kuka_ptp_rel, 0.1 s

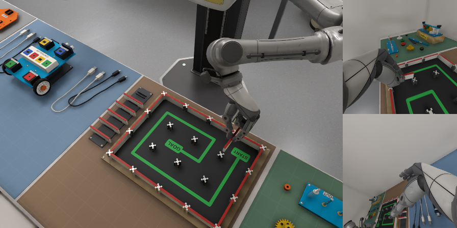R joints 34 50 14 106 -93 69 -108, 597 -245 343, 15 97 -19, 98 -17 -10, 104, tips 9 -10 133, 25 112 135, 7 113 135, -11 113 131. L joints 63 75 -58 114 -133 106 -35, 598 409 78, 45 5 -89, 2 -100 -4, 0, tips 17 -43 133, 18 -58 135, 7 -49 68, -11 -46 60. Torso joints 589. Base. Camera 996 495 739, -45 -34 -82, -58 82 -2

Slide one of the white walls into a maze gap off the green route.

L: SET_thumb({thumb_x -0.7, thumb_y 0.4, thumb_z 1.6})
